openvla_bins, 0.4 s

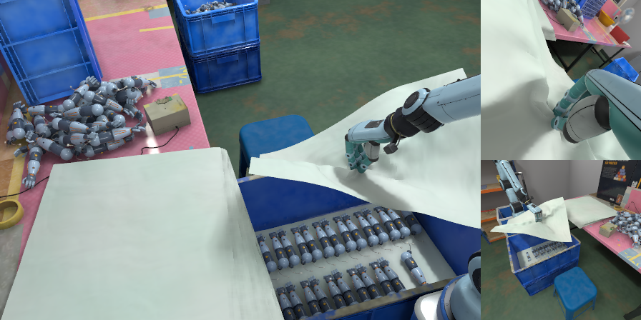R 314 16 1172, 7 72 69, -74 -42 52, 0, tips 20 50 146, 25 64 150, 3 56 149, -14 56 142, -33 60 130. Camera 1654, -8 -73 -68

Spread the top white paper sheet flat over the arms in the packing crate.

128 128 128 128 128 128 0 128 128 128 128 128 128 128 128 128 128 128 128 128 128 128
